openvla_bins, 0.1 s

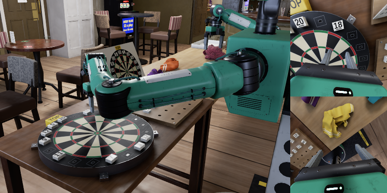R 410 -299 1576, -1 93 36, 86 -17 48, 110. L -205 51 1148, -2 93 36, 82 -19 54, 46. Base. Camera 545, 2 -93 -37

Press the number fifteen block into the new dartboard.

128 128 128 128 128 128 255 143 124 139 128 137 131 107 128 128 128
